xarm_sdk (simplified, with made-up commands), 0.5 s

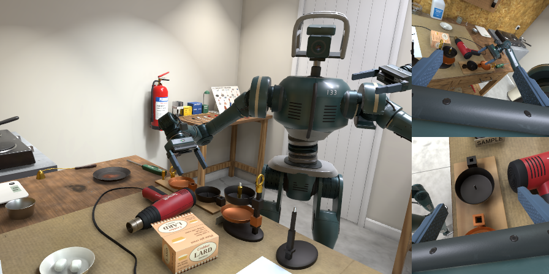R 385 -395 1007, 36 63 -69, 88 -47 4, 110. L 303 140 1342, 40 -89 -21, -86 -44 26, 110. Base. Camera 1361 -77 1394, -93 -26 -25, -28 96 5
right.set_servo_cartesian([385.4, -395.2, 1007.2, 176.8, -46.2, 64.5])
right.set_gripper_position(850)
left.set_servo_cartesian([302.9, 139.7, 1342.4, 128.6, -70.2, -13.1])
left.set_gripper_position(850)
base.move(0.0, 0.0, 0.0)

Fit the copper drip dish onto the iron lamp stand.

right.set_servo_cartesian([370.6, -405.3, 986.3, 179.7, -45.8, 60.8])
left.set_servo_cartesian([303.0, 139.7, 1342.1, 128.6, -70.2, -13.1])
base.move(-0.2, -0.1, 0.0)
